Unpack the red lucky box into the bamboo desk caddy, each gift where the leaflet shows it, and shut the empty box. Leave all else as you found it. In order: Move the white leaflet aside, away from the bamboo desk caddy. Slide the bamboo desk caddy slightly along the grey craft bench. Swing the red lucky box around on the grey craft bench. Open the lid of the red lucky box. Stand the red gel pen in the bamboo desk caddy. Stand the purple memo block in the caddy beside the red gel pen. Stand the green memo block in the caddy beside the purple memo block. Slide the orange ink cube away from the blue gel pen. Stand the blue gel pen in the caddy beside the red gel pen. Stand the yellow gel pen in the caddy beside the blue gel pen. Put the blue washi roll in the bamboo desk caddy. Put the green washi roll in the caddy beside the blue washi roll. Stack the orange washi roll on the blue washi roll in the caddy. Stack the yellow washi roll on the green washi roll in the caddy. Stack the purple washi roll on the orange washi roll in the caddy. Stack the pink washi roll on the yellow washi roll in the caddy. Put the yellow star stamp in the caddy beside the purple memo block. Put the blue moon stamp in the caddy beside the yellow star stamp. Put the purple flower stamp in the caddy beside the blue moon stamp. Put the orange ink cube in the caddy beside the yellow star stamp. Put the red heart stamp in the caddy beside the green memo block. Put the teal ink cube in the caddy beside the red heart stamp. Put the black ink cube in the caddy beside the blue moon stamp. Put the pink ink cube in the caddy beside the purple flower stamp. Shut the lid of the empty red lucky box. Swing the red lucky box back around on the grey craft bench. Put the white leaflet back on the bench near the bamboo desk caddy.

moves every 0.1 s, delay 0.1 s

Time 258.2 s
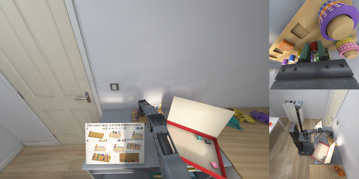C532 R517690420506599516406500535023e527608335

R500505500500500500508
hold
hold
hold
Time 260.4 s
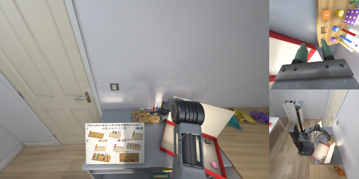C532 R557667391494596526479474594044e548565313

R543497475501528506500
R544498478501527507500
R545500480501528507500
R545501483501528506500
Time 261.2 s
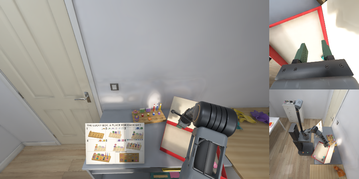C532 R595666374499595532560475576044e565562303

R544508491501527507500
R544510492501527507500
R544511491502527508500
R544514491502527509500
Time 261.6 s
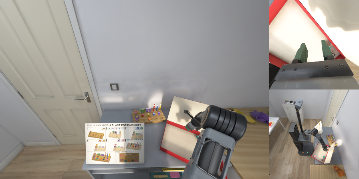C532 R614670370502594533588483544044e574567303

R543516490501527508500
R540520490501526508500
R535523491501522507500
R524522493501515505500
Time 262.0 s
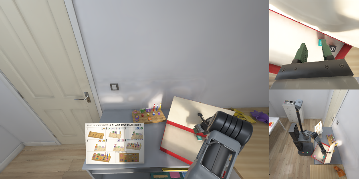C532 R632677366503594534600495506044e585575303

R514519496501509502500
R505511499
R501504499500501500500
hold
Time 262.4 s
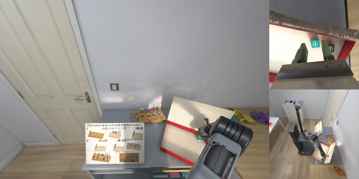C532 R639685364504594535599500490044e590582303

hold
R500508500
R500516500499500500500
R501521500
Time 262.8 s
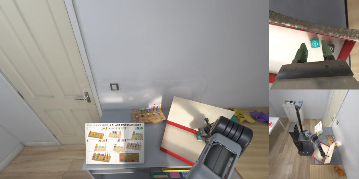C532 R639686364504594535599500490044e590583304

R501520501
R500517500
R500512500
R500506500
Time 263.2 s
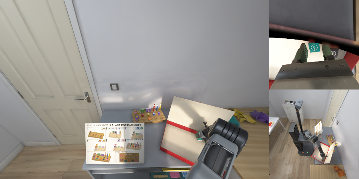C532 R640695364503594534599500490044e592589306

hold
hold
R499500500500500500495
hold
R500500500
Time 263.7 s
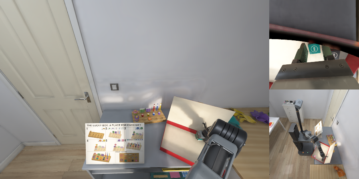C532 R639696364504594534599500490044e593590306

hold
hold
R500500500500500500495
hold
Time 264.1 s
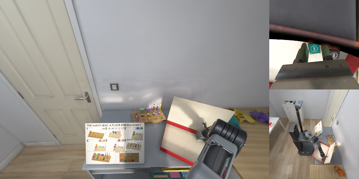C532 R640696364504594534599500490034e593590306

R500500500500500500495
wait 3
R500500500500500500495
hold
hold
R500490500
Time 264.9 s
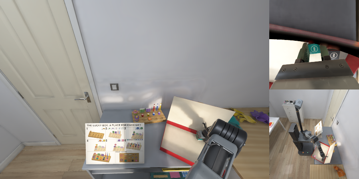C532 R640696364504594534599500490032e593590306

R500479500
R500468499
R498464500
R491467503500497500500
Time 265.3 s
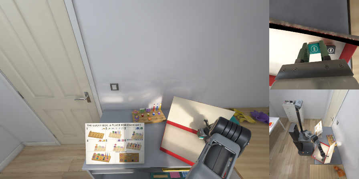C532 R640686364504594534599500490032e591585304

R481474507499492501500
R467482512499486501500
R455489516499480501500
R447494518499477500500
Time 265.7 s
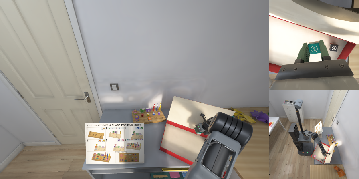C532 R629676367498594534600500505032e585576303

R444497519499476501500
R443499519499476501500
R444500519500476501500
R444500519500476501500
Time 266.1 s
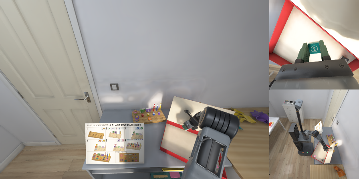C532 R605675375486595529592501539032e576572307

R444500520500476501500
R444501521500476501500
R445502522501476501500
R446502522501476501500
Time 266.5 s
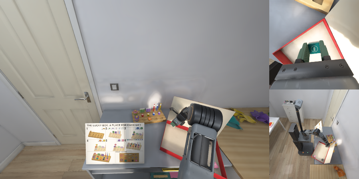C532 R581675384476594522572502569032e567572313

R446502522500476501500
R446502523501476501500
R447502523501477501500
R447503522501477501500
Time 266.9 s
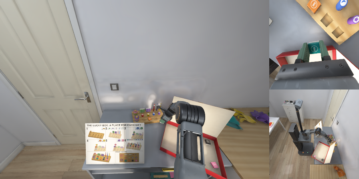C532 R557676393468594513543502590032e557577321

R446504522501476501500
R446506521501476500500
R447508519501476500500
R452512515501478500500
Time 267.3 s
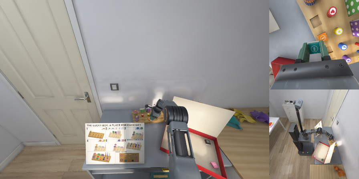C532 R534678402466594502508501600032e547586328

R459516512501482500500
R473518507501488500500
R486517503500493500500
R496510502
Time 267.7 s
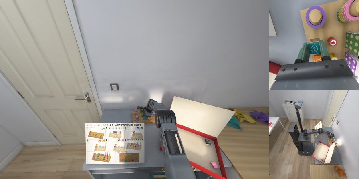C532 R519685406466594494484500599032e538599333

hold
hold
hold
R500503500
R500506500
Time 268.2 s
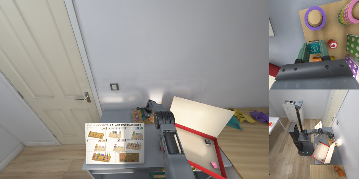C532 R518687407466594494483500599032e537602334

R500506500501499500500
R500504500
R500504500
R500504500
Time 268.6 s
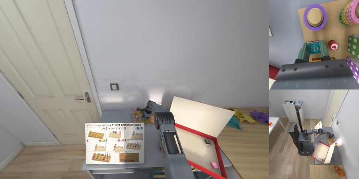C532 R518689407466594494482500598032e537603334

hold
hold
hold
R500502500
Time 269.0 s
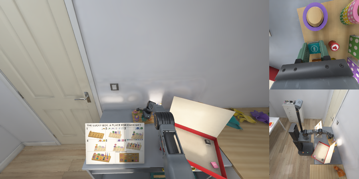C532 R518690407466594494482500598032e537604335

R500504500500500500510
R500503500500500500507
hold
hold
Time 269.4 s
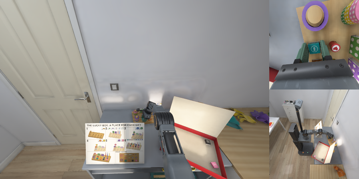C532 R518691407466594494482500598041e537605335

hold
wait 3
R501491500
R502482499499501500500
R510477497499505500500
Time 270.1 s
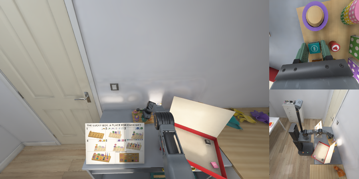C532 R518690407466594494482500598039e537604334

R521477494499510499500
R536480490498516498500
R547485485497520497505
R553490482496523497500
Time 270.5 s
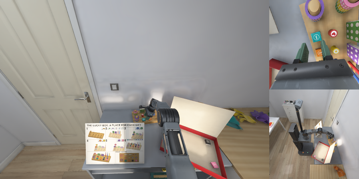C532 R527680405467594497497502600039e542593331

R555493479496524497500
R554496478497524497500
R554497477498523497500
R554498476498523497500
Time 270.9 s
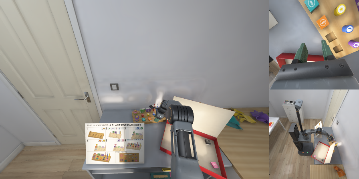C532 R553677395472596505536506593044e554580323

R554499476497523497500
R553500476497523498500
R553501477498523498500
R554501477499523497500
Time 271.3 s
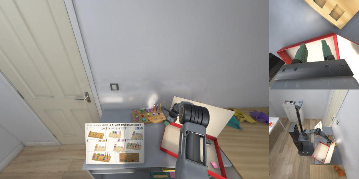C532 R574676386477597509562507578044e562576318

R555501477499523497500
R555501478498523498500
R555501479498523498500
R555502480499523498500
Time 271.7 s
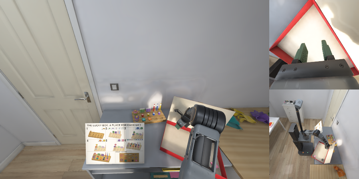C532 R600677375485598515587506548044e574575311

R555502480499523497500
R556503480499523498500
R556503480499523498500
R555505479500523498500
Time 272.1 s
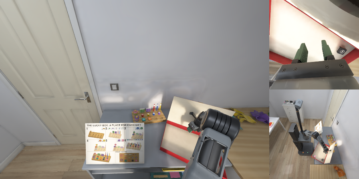C532 R624678367493598517599504515044e584579306

R553506478500522497500
R548509479500520498500
R541512481499517498500
R528515487499511498500
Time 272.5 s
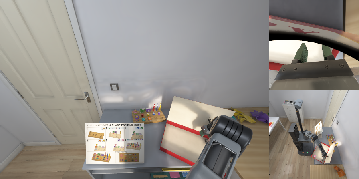C532 R646681358501598517599502484044e593586303

R516515493500506499500
R506510498
hold
hold
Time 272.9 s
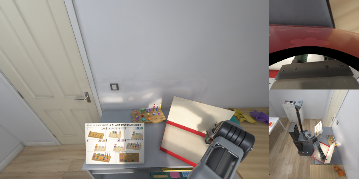C532 R652686355504599517597501476044e595589302

hold
hold
R500508500
R500516500
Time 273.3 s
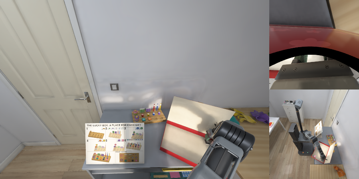C532 R652686355504598517597500476044e595589302

R500520501
R500519501
R499517500
R500512500
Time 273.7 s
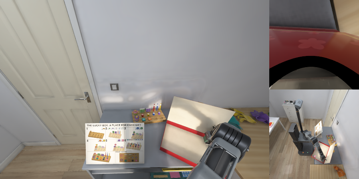C532 R652695355504599517597501476044e597594304

R500505500
hold
hold
R500500500500499500495
hold
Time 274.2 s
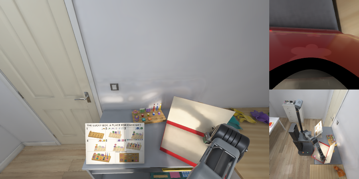C532 R652697355504598517597500476044e597597304

R500500500500500500500
hold
hold
R500500500500500500495
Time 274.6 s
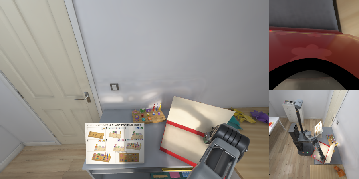C532 R652697355504598517597500476039e597597304

hold
R500500500500500500495
hold
hold
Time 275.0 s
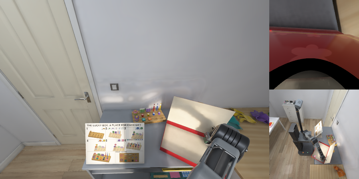C532 R652697355504598517597500476032e597597304

R500500500500500500495
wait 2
R500490500
R500479500
R500467500
R498462500
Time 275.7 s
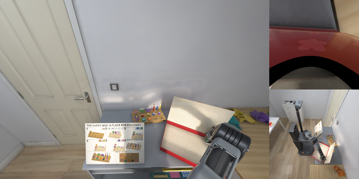C532 R652691355504598517597500476032e596591303

R491466504500499500500
R481474510500498499500
R467483517501497498500
R456489522502496498500
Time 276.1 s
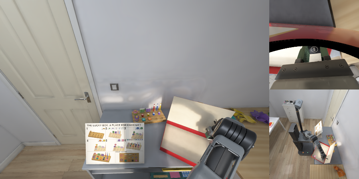C532 R646678358505598518598499478032e589581303

R449494524502495499500
R446496525502494499500
R445498524501494499500
R444498524501494500500
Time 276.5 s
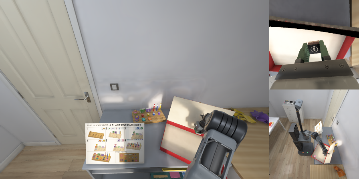C532 R624675368506598521599497486032e578573307

R445498524501493501500
R445498524501493501500
R446498525501493501500
R446499527501493501500
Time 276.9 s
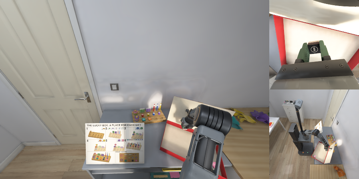C532 R600675378504597522600497495032e567570311

R447500529500493501500
R448501530499493502500
R450502533499493502500
R453504536499493502500
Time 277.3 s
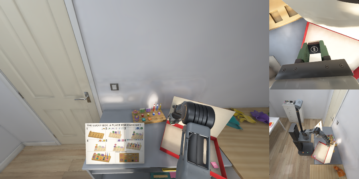C532 R581675389500598522600499504032e559572316

R455508538498494501500
R458511539498495500500
R463516536498496500500
R470521530499497500500
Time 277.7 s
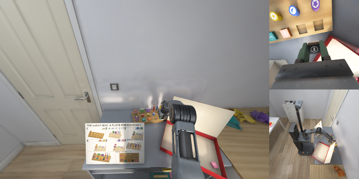C532 R559679407497598518599500514032e549586328

R481522519499498500500
R491519510
R497511503
hold
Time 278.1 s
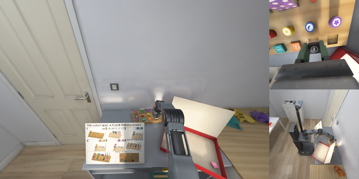C532 R551687414497599516599500517032e546596332

R500500500
R501500500
R501500500500499500504
hold
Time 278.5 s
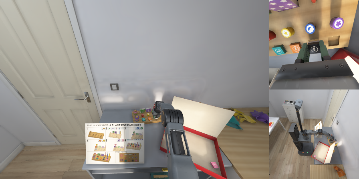C532 R551688414497599517599500517032e546596332

R500502500
R500505499
R500507499
R500506500
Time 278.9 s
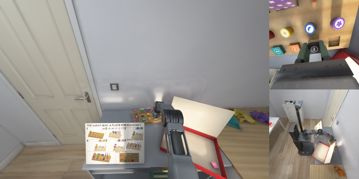C532 R551689414497599517598500517032e546596332

R500505500
R500504500
R500503500
hold
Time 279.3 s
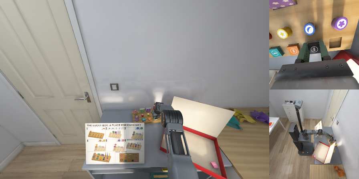C532 R551691414497599517598500517032e546598333

hold
hold
R500502500
R500503500500501499510
R500503500500501499507
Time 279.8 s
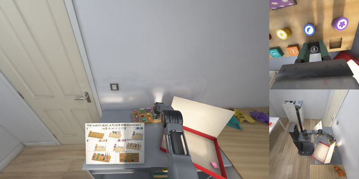C532 R551692414497599517599500517032e546599333

R500501500500500500500
hold
hold
hold
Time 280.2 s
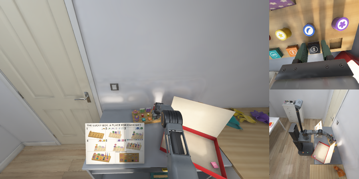C532 R551692414497599517599500517039e546599333

hold
hold
R500491499
R501482498
R506476494501504500500
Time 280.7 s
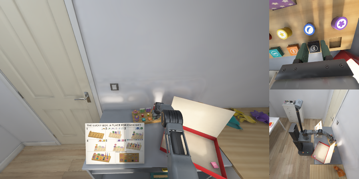C532 R551690413497599517599500517039e546598333

R514478488501509500500
R525482477500515500500
R535488467500520500505
R539493460501523500500
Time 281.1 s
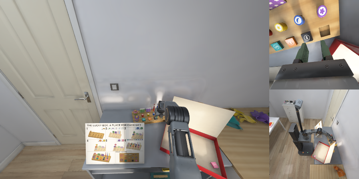C532 R561681404501598518600500496039e550583326

R540496457501524500500
R539499455501523500500
R539500454501522500500
R539500455501521500500
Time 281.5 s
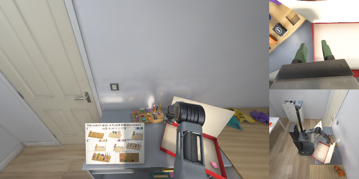C532 R578680385507598519593500462044e557572317

R539499455501521500500
R540500455501520500500
R540500455500520500500
R541500456500520500500
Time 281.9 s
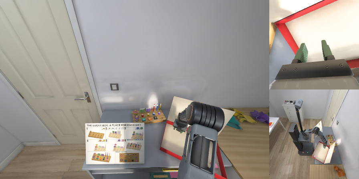C532 R595680366513598518577502436044e565566308

R541500456500520500500
R540500455500520500500
R540500455499520500500
R539500455499520500500
